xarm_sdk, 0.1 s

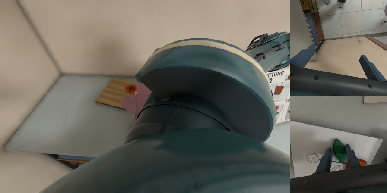R -26 -683 28, 1 0 -100, -72 70 -1, 33. L 382 168 482, 0 0 -100, 0 100 0, 110. Base. Head -66 48. Camera 62 -72 625, 27 -61 -74, -91 -41 0
right.set_servo_cartesian([-25.8, -682.8, 28.1, -179.6, 0.2, -134.1])
right.set_gripper_position(253)
left.set_servo_cartesian([381.5, 168.1, 481.7, -179.9, 0.0, -179.9])
left.set_gripper_position(850)
base.move(0.0, 0.0, 0.0)
head.move(-65.9, 48.0)

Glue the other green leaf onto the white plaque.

right.set_servo_cartesian([-25.9, -682.8, 29.1, -179.6, 0.2, -134.1])
right.set_gripper_position(300)
left.set_servo_cartesian([381.6, 167.8, 481.9, -179.9, 0.0, -179.9])
base.move(-0.1, 0.2, 0.0)
head.move(-65.8, 47.9)
